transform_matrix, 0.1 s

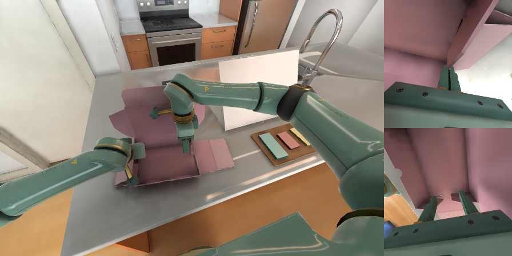R 440 -102 97, -4 1 -100, 99 -13 -4, 53. L 490 79 57, 60 -7 -79, 13 99 0, 2. Base. Camera 125 -25 521, 65 -22 -73, -32 -95 0
right matrix: 0.129 0.991 -0.036 0.440 0.992 -0.128 0.013 -0.102 0.008 -0.037 -0.999 0.097; gripper: 0.053
left matrix: -0.788 0.126 0.602 0.490 0.101 0.992 -0.075 0.079 -0.607 0.002 -0.795 0.057; gripper: 0.002
base: 0.000 0.000 0.000

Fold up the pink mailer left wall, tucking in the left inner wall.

right matrix: 0.129 0.988 -0.087 0.430 0.992 -0.129 0.016 -0.114 0.004 -0.088 -0.996 0.103; gripper: 0.081
left matrix: -0.788 0.127 0.603 0.490 0.102 0.992 -0.075 0.079 -0.608 0.003 -0.794 0.056; gripper: 0.000
